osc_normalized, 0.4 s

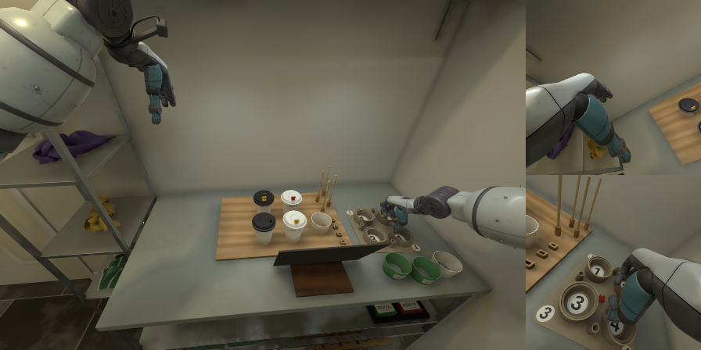R 667 -608 74, 0 4 -100, 100 -6 0, 14, tips 24 34 132, 26 81 134, 8 54 92. L 743 196 561, 0 0 -100, -100 0 0, 119, tips 22 14 152, 30 -130 154, 6 -130 154. Base. Camera 137 -10 749, 81 -10 -58, -12 -99 0

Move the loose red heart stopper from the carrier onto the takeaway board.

[0.000, 0.000, 0.000, 0.000, 0.000, 0.000, 0.75, -0.010, -0.042, 0.021, -0.011, 0.057, 0.022, 0.001, 0.000, 0.022, 0.000, 0.000, 0.000, 0.000, 0.000, 0.000, -1.00, 0.000, 0.000, 0.000, 0.000, 0.000, 0.000, 0.000, 0.000, 0.000, 0.000, 0.000, 0.000]
